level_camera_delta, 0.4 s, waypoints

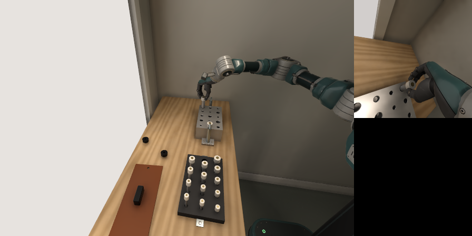R 141 446 809, 1 100 1, -55 0 83, 19, tips 15 29 124, 24 63 125, 6 64 125, -10 42 56, -22 42 51. Base. Camera 1439, -1 59 81, 100 1 0

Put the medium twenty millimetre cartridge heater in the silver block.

R501510500500500500485t502518495i498491497m500491497r500500501l501499501
